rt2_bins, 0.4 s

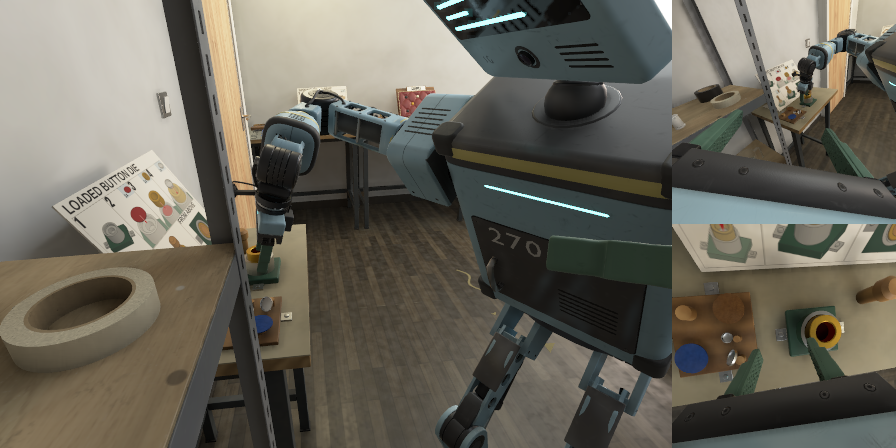R 418 -425 85, 17 -28 -94, -41 -89 19, 62. L 406 145 314, 20 -96 -17, -90 -12 -42, 110. Base. Camera 682 225 449, -53 -75 -40, -80 59 -5

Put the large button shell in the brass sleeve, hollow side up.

0 140 157 122 121 155 173 111 128 128 128 128 128 128 0 128 128 128
